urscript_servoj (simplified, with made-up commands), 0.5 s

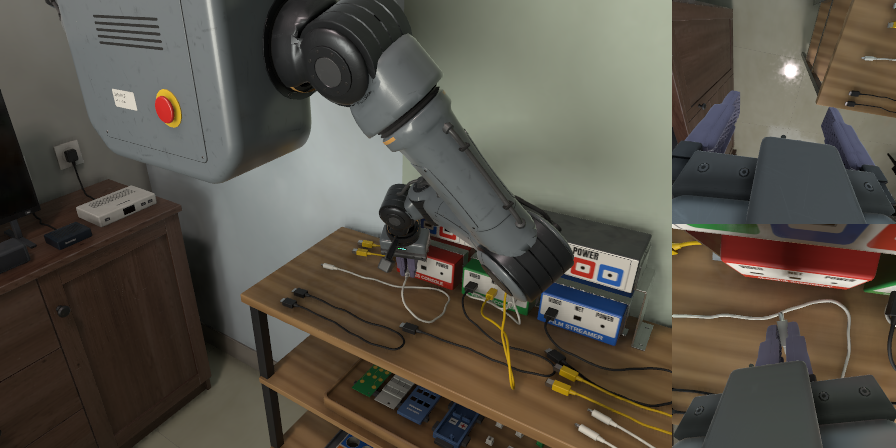R joints 17 38 -56 109 -41 -61 85, 394 -118 71, 38 12 -92, 30 -95 0, 10. L joints 130 72 -128 128 -84 10 142, 360 370 359, 0 0 -100, 0 -100 0, 94. Torso joints 559. Base. Camera -471 -613 704, 69 55 -46, 60 -80 -5
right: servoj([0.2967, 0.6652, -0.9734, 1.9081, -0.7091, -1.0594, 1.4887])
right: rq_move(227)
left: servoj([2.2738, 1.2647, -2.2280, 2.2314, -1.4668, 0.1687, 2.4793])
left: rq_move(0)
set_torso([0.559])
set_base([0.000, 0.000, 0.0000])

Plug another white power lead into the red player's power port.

right: servoj([0.2469, 0.6676, -0.8962, 1.8533, -0.6368, -1.1286, 1.6149])
right: rq_move(255)
left: servoj([2.2737, 1.2636, -2.2278, 2.2311, -1.4664, 0.1688, 2.4798])
set_base([0.000, 0.000, 0.0001])
